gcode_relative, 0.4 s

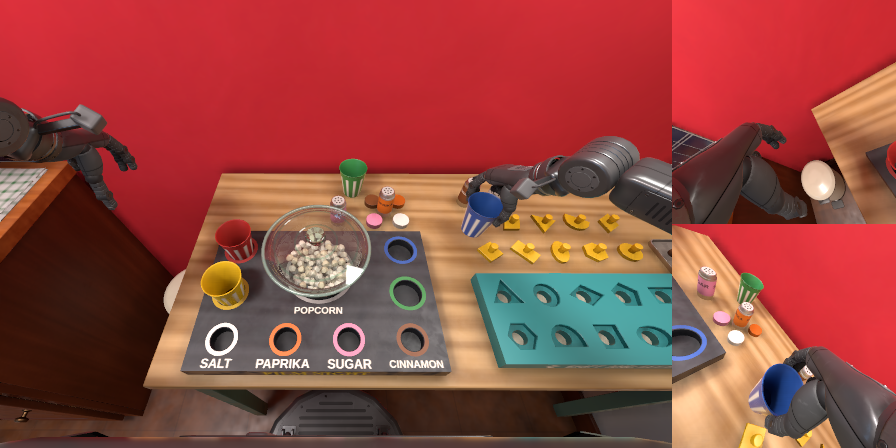R 481 -328 1003, 0 0 -100, 93 36 0, 63, tips 15 8 124, 24 86 125, 6 85 125, -10 41 60, -21 41 53. L 451 399 1109, 0 0 -100, -99 -17 0, 86, tips 15 3 125, 24 -98 125, 6 -97 125, -10 -40 66, -21 -39 59. Base. Head 0 52. Camera 67 -1 1472, 62 0 -78, 0 -100 0

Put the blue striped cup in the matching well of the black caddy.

T1 G91 G1 X-20.9 Y81.6 Z4.8 A-0.1 B-0.2 C1.4 S47.8
T2 G91 G1 X-0.3 Y0.4 Z0.0 A0.0 B0.0 C0.0 S85.4
